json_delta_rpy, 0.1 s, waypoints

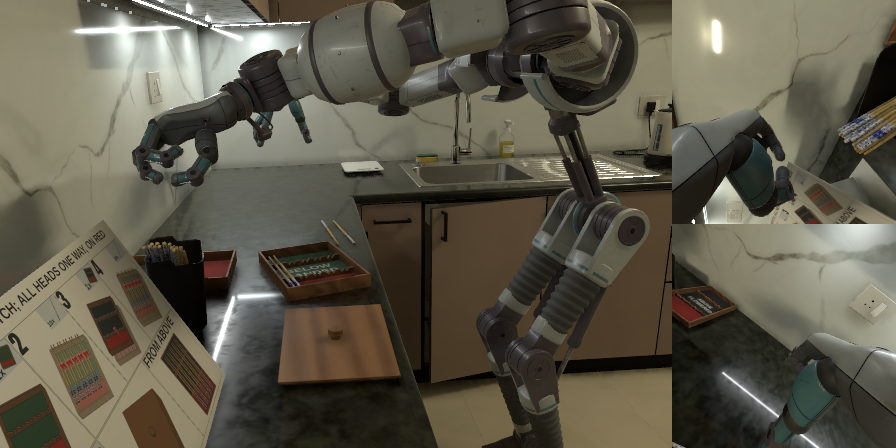R 677 -332 1067, 0 0 -100, 100 0 0, 119, tips 21 -14 152, 30 130 154, 6 130 155. L 930 476 1116, 30 67 -68, -95 21 -21, 2, tips 24 -42 133, 27 -74 135, 9 -55 93. Base. Camera 814 1361 1284, -16 -95 -28, -98 18 -4

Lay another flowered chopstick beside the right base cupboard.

{"right": {"position": {"x": -0.3, "y": 0.0, "z": -1.0}, "rotation": {"roll": 0.1, "pitch": 0.1, "yaw": 0.0}, "index": {"index_x": 0.0, "index_y": -0.1, "index_z": 0.0}, "middle": {"middle_x": 0.0, "middle_y": -0.1, "middle_z": 0.0}}, "left": {"position": {"x": 1.3, "y": 3.6, "z": 1.2}, "rotation": {"roll": -0.4, "pitch": -1.3, "yaw": 0.4}, "thumb": {"thumb_x": 0.1, "thumb_y": -0.1, "thumb_z": 0.0}, "middle": {"middle_x": 0.0, "middle_y": 0.5, "middle_z": 0.3}}, "base": {"forward": 0.1, "left": 0.4, "turn_left": 0.0}}
